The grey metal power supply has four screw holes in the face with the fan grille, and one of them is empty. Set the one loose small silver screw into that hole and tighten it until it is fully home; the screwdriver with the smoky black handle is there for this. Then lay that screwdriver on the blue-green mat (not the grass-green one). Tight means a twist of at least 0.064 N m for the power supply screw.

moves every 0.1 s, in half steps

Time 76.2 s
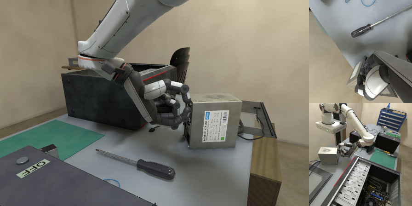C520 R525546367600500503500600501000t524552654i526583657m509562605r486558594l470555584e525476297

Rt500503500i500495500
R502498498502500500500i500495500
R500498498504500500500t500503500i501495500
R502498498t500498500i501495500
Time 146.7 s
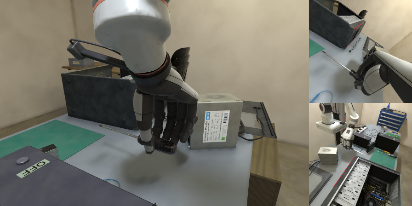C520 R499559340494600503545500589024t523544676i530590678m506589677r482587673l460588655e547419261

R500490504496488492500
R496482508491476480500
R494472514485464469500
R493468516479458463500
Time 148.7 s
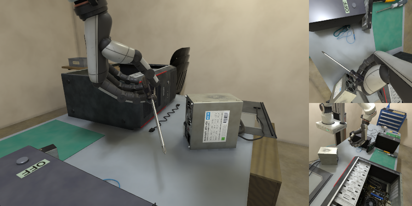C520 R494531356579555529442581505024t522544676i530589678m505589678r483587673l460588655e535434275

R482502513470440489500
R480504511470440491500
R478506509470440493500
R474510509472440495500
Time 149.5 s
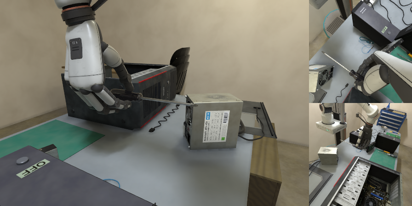C520 R478538362537570561481571432024t522544676i530589678m505589678r483587673l460588655e530441279

R462520499478438505500
R464522499480438507500
R480518497482448507500
R502512500486460506500
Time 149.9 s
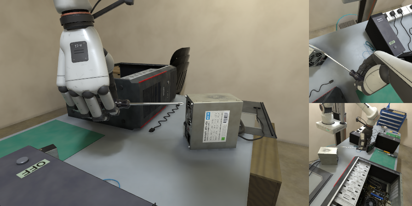C520 R471543362508580560509559420024t522544676i530589678m505589678r483587673l460588655e530443281

R516506501494478504500
R520500501
R514498498500500500500
hold
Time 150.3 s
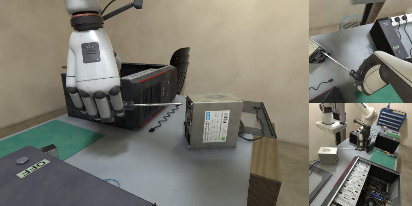C520 R474544362503581559514558420024t522544676i530589678m505589678r483587673l460588655e533441281

R502498498500500498500
hold
hold
hold
R500500496508502498500
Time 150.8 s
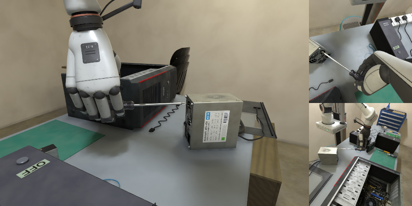C520 R474544362503581559514558420024t522544676i530589678m505589678r483587673l460588655e532441281

R500502494518504497500
R504502492524504497500
R508500492526502499500
R510502494524500501500
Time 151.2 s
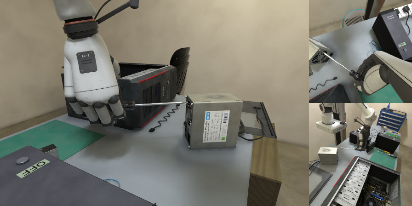C520 R474544362507570571514570430024t522544676i530589678m505589678r483587673l460588655e533437276

R506500494518500503500
R504500496510500502500
R502498496
hold
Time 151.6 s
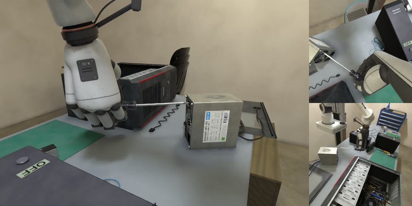C520 R475545362506563577513576437024t522544676i530589678m505589678r483587673l460588655e534433273

hold
hold
hold
hold
R502502494500494496500
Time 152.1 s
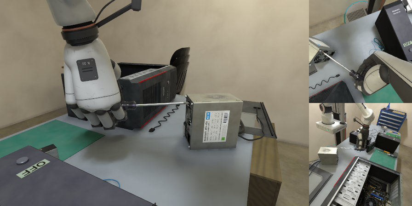C520 R475545361506564577513576436024t522544676i530589678m505589678r483587673l460588655e534433273

R504506488500492494500t497519494i500488496m501497499r500495498
R504504490500494496500
hold
hold
hold
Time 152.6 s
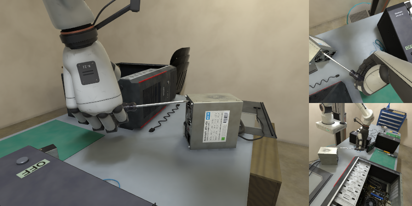C520 R475546360504563577518575437024t522544676i530589678m506590678r482588673l460588655e533433272

hold
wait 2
R502504498
R502508498
R506510498
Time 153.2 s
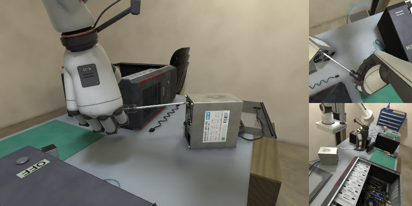C520 R476547360504564577518575437024t521544676i530589678m506590678r482588673l460588655e533434272

R508508498
hold
R502498500
hold
hold
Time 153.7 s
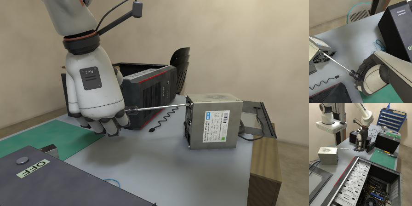C520 R476548360504564577518575437024t521544676i530589678m506590678r482588673l460588655e533434272

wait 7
R504498500
R506498500
hold
R504498498
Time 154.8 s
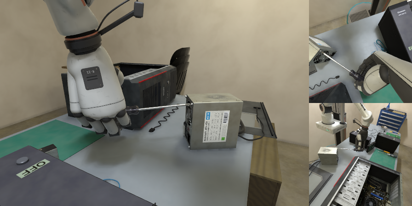C520 R477548360504564577518575437024t521544676i530589678m506590678r482588673l460588655e534433273

R504498498
hold
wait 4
R504498498502500500500
R506500498512500500500i500489497r501494497
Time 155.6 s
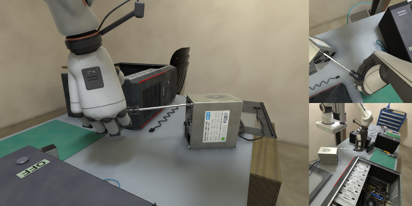C520 R477548360504563577518576437024t521544676i530589678m506590678r482588673l460588655e534433272

R506502496522498503500
R506504494530498503500
R506504494534498503500t499520494m500498500r501495498
R504508492534498503500
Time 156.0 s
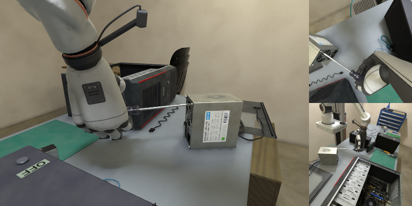C520 R478548360502546589517587454024t520544676i531589678m506590678r482588672l460588655e534430268

R504506494534498503500
R506506494534498501500
R506508494534496501500
R506508496534496503500
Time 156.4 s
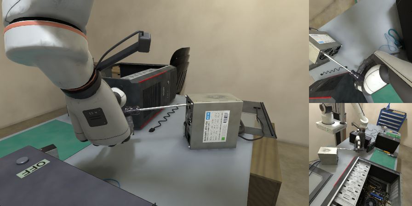C520 R478549360500522597516596478024t520544676i531589678m506590678r483588672l460588655e531431265

R506508496534498503500t500519494m500497499r500496498
R506508496532498503500
R506508496530498503500
R506506498530498503500t501519495r501497499
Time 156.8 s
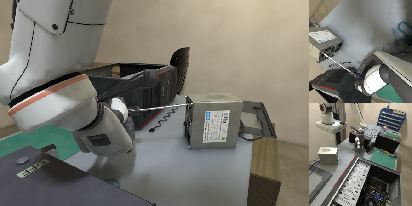C520 R478549360498499600514599501024t520544676i531589678m506590678r482588671l460588655e525435264

R506506500526498501500
R506502500514500500500t502519494
hold
R504496500502500502500
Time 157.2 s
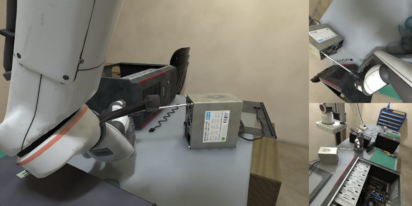C520 R478550360497488599514598512024t520544676i531589678m506590678r483588671l460588655e522439264

hold
R506498500
Rt503519495i499489497r500498499
R500498500
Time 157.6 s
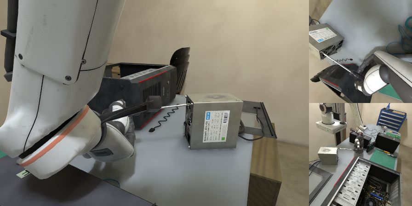C520 R478550360497487599513598513024t520544676i531589678m506590678r483589671l460588655e522439264

R496498500
R492498500
R492500500
R492500500
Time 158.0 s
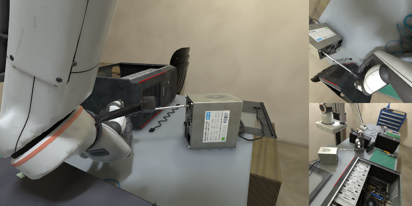C520 R477550360497487599513598513024t521545676i531590678m506590678r483589671l460588655e521440264

R494498500
hold
Rt503519494i499487496m500496498r500498500
hold
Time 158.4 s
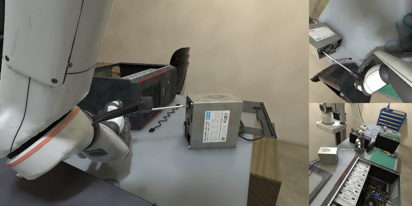C520 R476550360497487599513598513024t521545676i530590678m506590678r483589671l460588655e521440264

hold
R490490498
R480478499500502502500
R476460509497512516500
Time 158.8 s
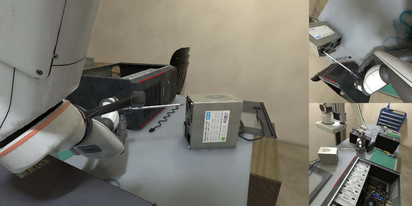C520 R473547360499487599511599513023t521545676i530590678m506590678r483589671l460588655e521440264

R479446519495524532500
R483436527495534544500
R489438530494540552500
R489442530494542556500
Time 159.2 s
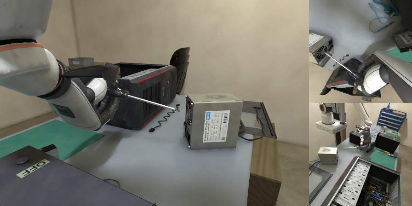C520 R471535365529497596480598509023t521545676i530590678m506590678r483588671l460588655e524437264

R487448528494542554500
R483454523494540554500
R479462521494540554500
R475470519496540554500
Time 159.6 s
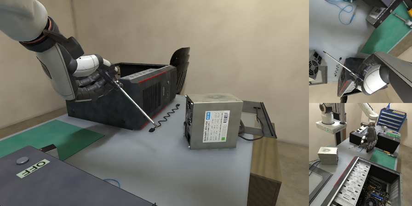C520 R467527370555518582447583517023t522545676i530590678m506590678r483588671l460588655e526436266

R473482517496540552500
R469490515494542552500
R467498515494542552500
R464506513496542552500
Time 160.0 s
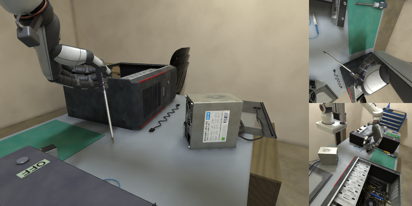C520 R461528372566546560427559535023t522545676i530590678m506590678r483588671l460588655e524441270

R462514511496542552500
R458522511494542552500
R458530511494542552500
R456538511494542552500
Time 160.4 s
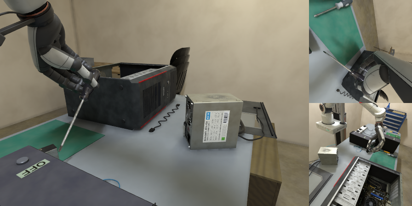C520 R450535373559573534426532559023t522545676i530590678m506590678r483588671l460588655e521447275

R454542511494542552500t504519494
R454546512494542552500
R454550512492542552500
R454554512492542552500
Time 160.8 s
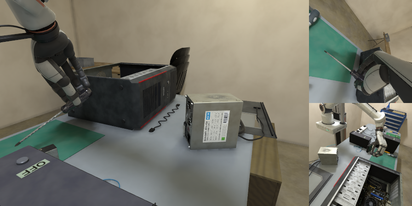C520 R438547374535593513441511580023t523545676i530590678m506590678r483588671l460588655e520455280

R453554516492542552500
R453556516490542554500
R457556517490540550500
R470558513493530538500
